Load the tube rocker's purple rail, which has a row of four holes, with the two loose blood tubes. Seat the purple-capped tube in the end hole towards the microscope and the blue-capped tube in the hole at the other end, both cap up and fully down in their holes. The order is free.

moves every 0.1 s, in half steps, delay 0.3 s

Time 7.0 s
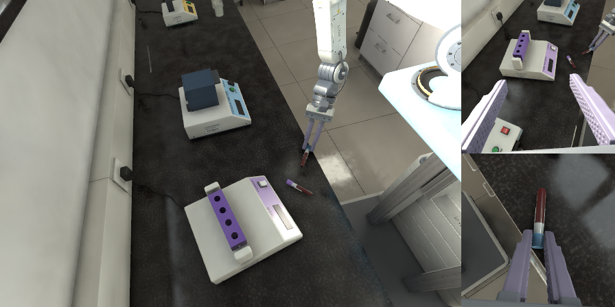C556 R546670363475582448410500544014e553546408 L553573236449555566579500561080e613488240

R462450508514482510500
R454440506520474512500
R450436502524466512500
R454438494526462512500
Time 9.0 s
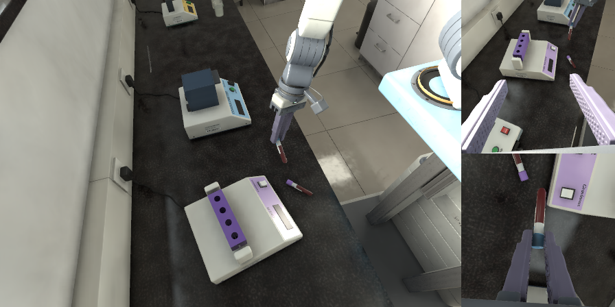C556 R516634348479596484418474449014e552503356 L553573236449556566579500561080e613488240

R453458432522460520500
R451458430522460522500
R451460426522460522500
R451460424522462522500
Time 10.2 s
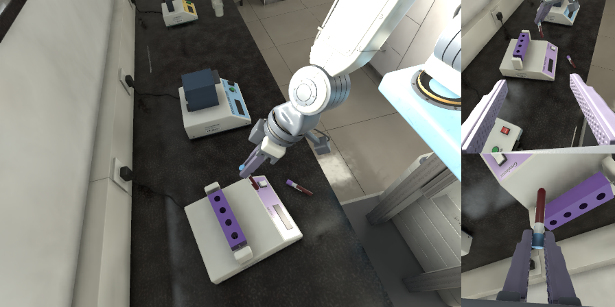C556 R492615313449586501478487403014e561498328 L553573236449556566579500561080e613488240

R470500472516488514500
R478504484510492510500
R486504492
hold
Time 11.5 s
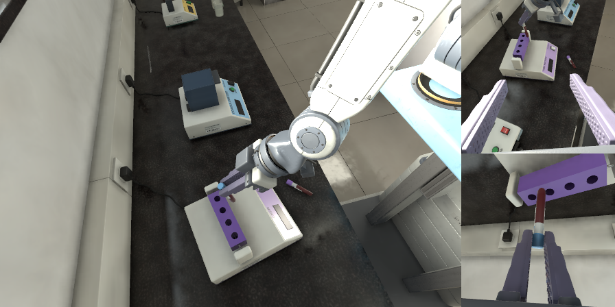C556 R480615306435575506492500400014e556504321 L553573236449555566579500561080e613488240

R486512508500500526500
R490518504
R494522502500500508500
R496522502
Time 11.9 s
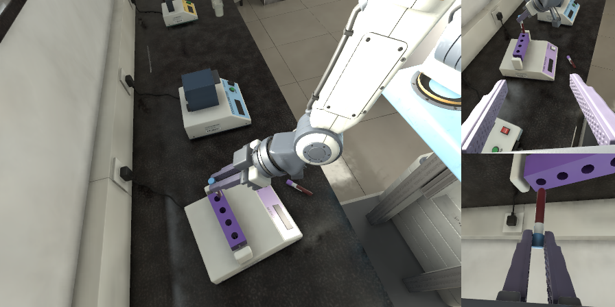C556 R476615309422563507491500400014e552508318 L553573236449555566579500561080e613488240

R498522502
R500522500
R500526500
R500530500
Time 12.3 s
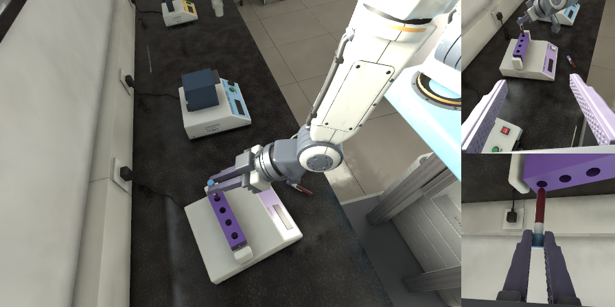C556 R475619309420560507491500400014e548512317 L553573236449555566579500561080e613488240

R500536500
R500538500
R500536500
R500532500
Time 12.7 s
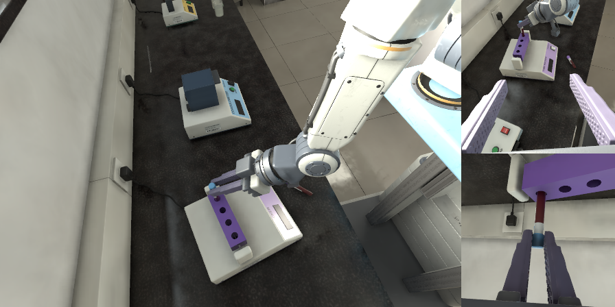C556 R475624309420560507491500400014e546515315 L553573236449555566579500561080e613488240

hold
R500510500
hold
hold
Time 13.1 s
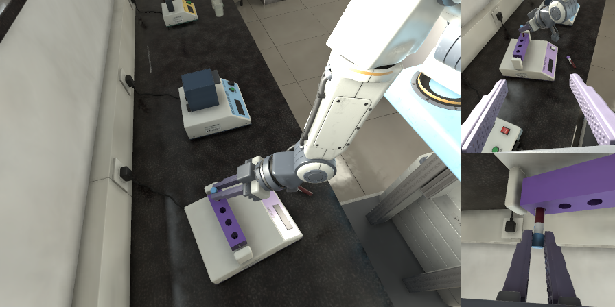C556 R475628309420560507491500400014e543519314 L553573236449555566579500561080e613488240

hold
R502500500500500500526
hold
hold
R500500500
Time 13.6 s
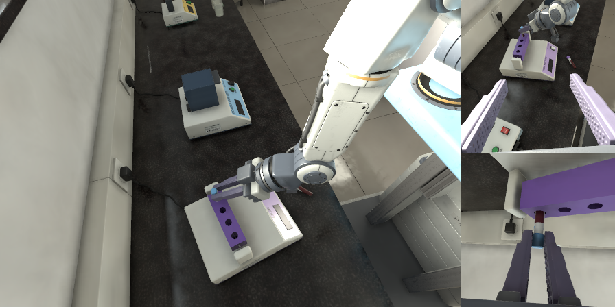C556 R475629309420560507491500400014e542520313 L553573236449555566579500561080e613488240

R502498500
R512492502500498498500
R526484502500498496500
R548480506496498486500
R564482511490500474500
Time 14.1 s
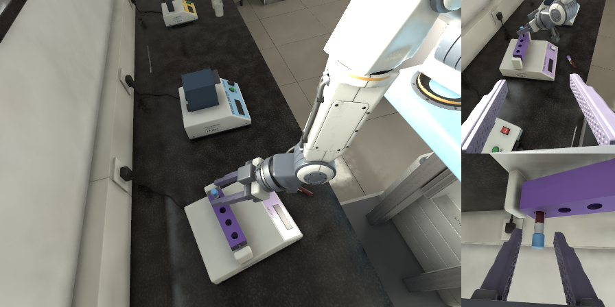C556 R475629309420560507491500400040e543520313 L553573236449555566579500561080e613488240

R572492519486504464500
R574502525482506458500
R574514529482510454500
R574522533482512452500
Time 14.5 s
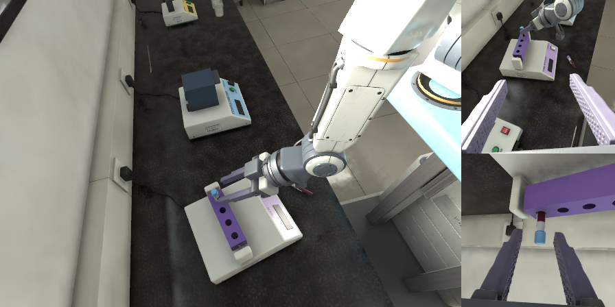C556 R483626310425567505492498400040e548512317 L553573236449555566579500561080e612488240

R574528535484514452500
R572534537484514452500
R570538537484516452500
R566540537486516452500
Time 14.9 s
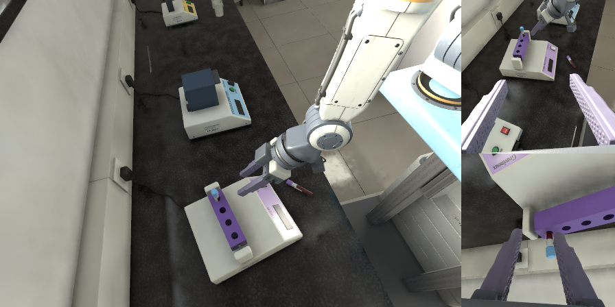C556 R495629315444583500485490402040e552506325 L553573236449555566579500561080e612488240

R562544535486518452500
R560546533486518452500
R558548533486518452500
R556548531486518452500
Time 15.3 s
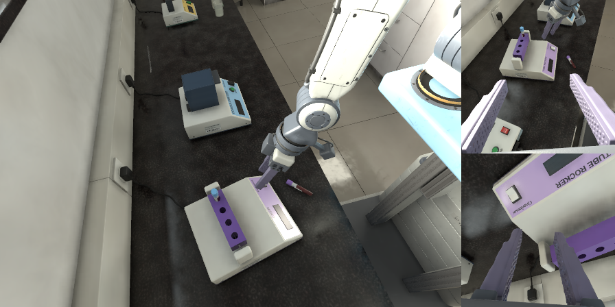C556 R506635321468595497474487404040e550505331 L553573236449555566579500561080e612488240

R552550530486518452500
R550550528486518452500
R546552526486518452500
R542552524486518454500
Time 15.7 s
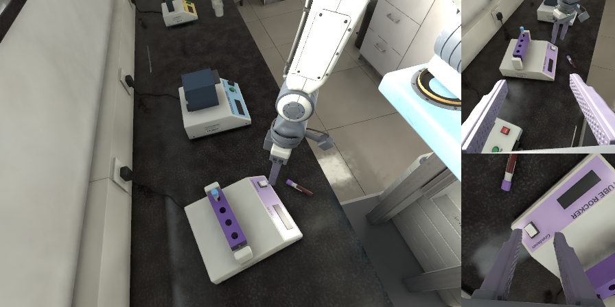C556 R515642326493599491461489409040e543511337 L553573236449555566579500561080e613488240

R538554520486518454500
R534554518484516456500
R528554514486514460500
R522552510488510466500
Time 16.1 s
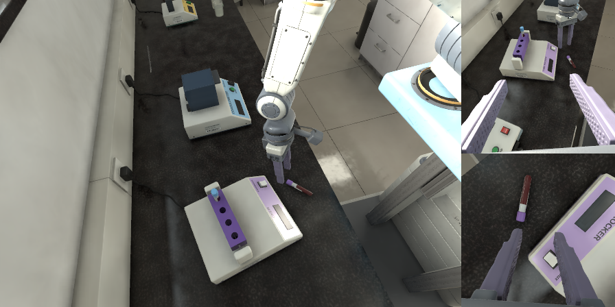C556 R521649330515598483451493413040e536518341 L553573236449555566579500561080e613488240

R516546506492506474500
R510538502494504484500
R506524502
hold
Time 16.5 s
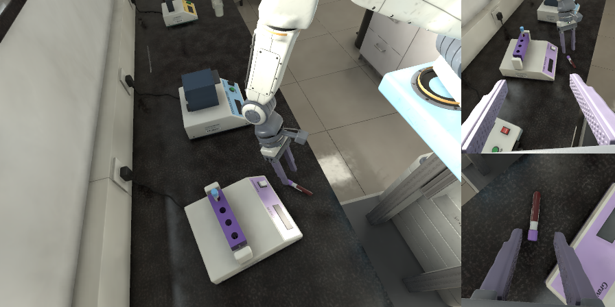C556 R527659332536589473442499418040e526534349 L553573236449555566579500561080e613488240

R500504500
hold
hold
hold
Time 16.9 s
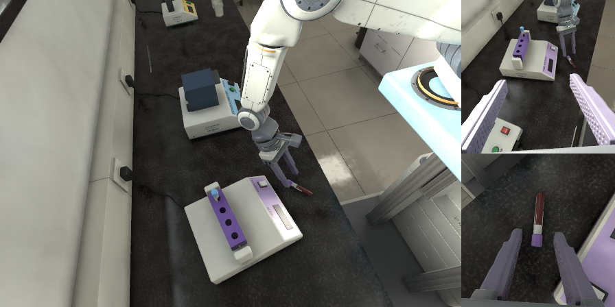C556 R528663332540587471441500419040e525538350 L553573236449555566579500561080e613488240

R502510500
R504520498
R506530498
R504532498
R504530500
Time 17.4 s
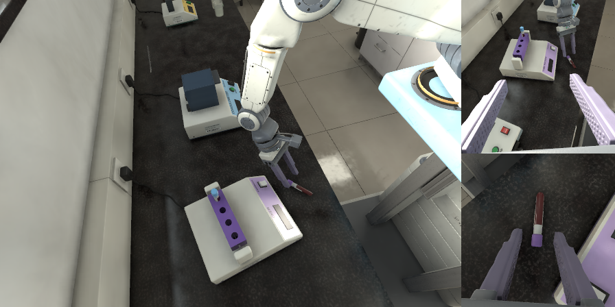C556 R528664332540587471441500419040e524539350 L553573236449555566579500561080e613488240

R502524500
R500516500
hold
hold
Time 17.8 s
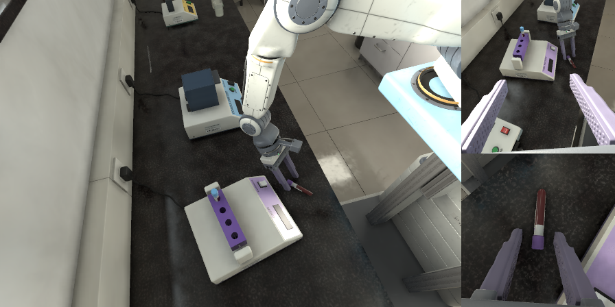C556 R528669332540587471441500419040e523543350 L553573236449555566579500561080e613488240

hold
hold
R500500500500500500460
hold
hold
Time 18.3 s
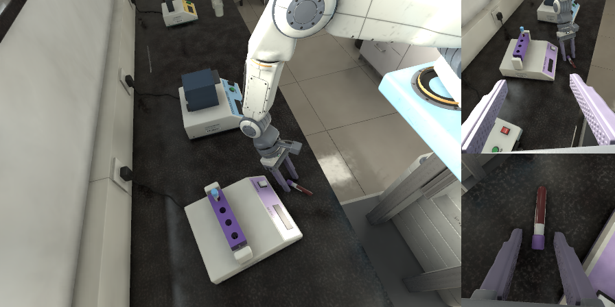C556 R528670332540587471441500419040e522544350 L553573236449555566579500561080e613488240

hold
R500490500
R500474500500498502500
R498452498502494506500
R494430494504488514500
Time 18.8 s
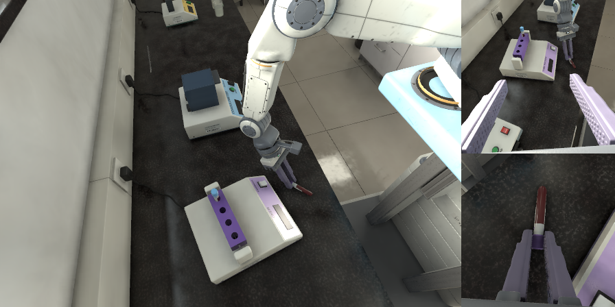C556 R528670332540587471441500419014e522544349 L553573236449555566579500561080e613488240

R488418490508482522500
R484416486510476530500
R482420482510472534500
R480428480510468536500
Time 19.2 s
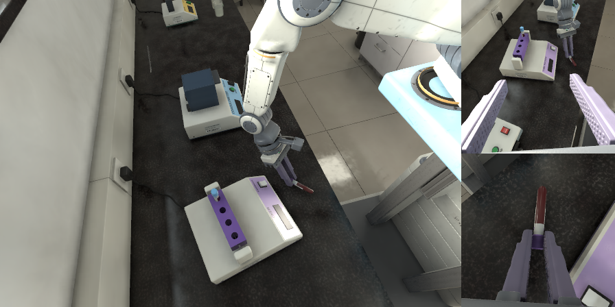C556 R528663332537589473444498417014e526533347 L553573236449555566579500561080e613488240

R478432478510468536500
R474436474510468536500
R472438470508468536500
R470440466506468538500
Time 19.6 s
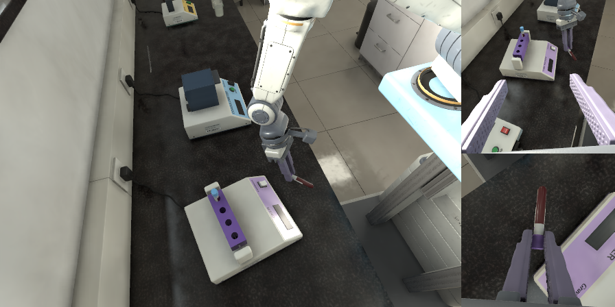C556 R525650329523596483458494409014e536518340 L553573236449555566579500561080e612488240

R468444464504468538500
R466444460504468538500
R464446458502468538500
R462448454502468540500
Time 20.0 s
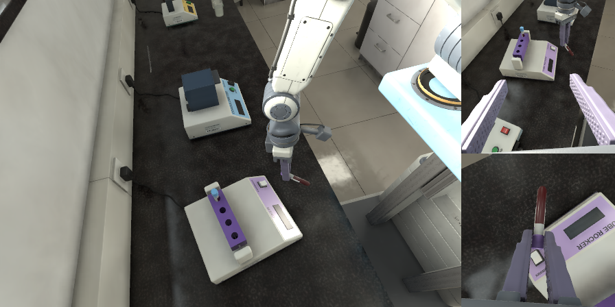C556 R520640324505599491477492403014e546508335 L553573236449555566579500561080e612488240

R460450452500468540500
R460450450500470540500
R458452446500470540500
R455452444498470540500
